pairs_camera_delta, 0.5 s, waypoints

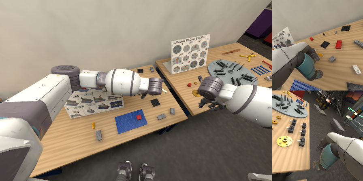R 470 108 645, 0 58 81, 99 9 -7, 43, tips 21 26 153, 30 89 154, 6 90 154. L 22 34 754, 0 58 82, 77 52 -37, 43, tips 21 -26 153, 30 -90 155, 5 -90 155. Base. Camera 735, 0 -58 -81

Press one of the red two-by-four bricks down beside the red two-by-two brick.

R: position x=+0 y=+0 z=+0 rotation rx=+0.0 ry=+0.0 rz=+0.0 thumb thumb_x=+0 thumb_y=+0 thumb_z=+0 index index_x=+0 index_y=+0 index_z=-1 middle middle_x=+0 middle_y=-1 middle_z=+0 | L: position x=+15 y=-117 z=+99 rotation rx=-0.3 ry=-19.5 rz=-27.3 grip=+1 thumb thumb_x=+0 thumb_y=+0 thumb_z=+0 index index_x=+0 index_y=+0 index_z=+0 middle middle_x=+0 middle_y=+0 middle_z=+0 | base forward=+0 left=+0 turn_left=+0.0
